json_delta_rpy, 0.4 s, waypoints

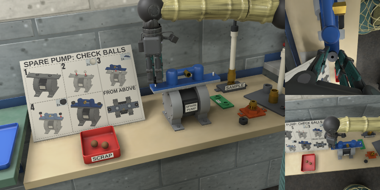R 610 294 998, -1 -1 -100, -93 36 0, 29. Camera -312 551 1406, 87 -19 -45, -25 -96 -8

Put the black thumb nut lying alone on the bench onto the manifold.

{"arm": {"position": {"x": -0.3, "y": 0.0, "z": -3.9}, "grip": 0.17}}
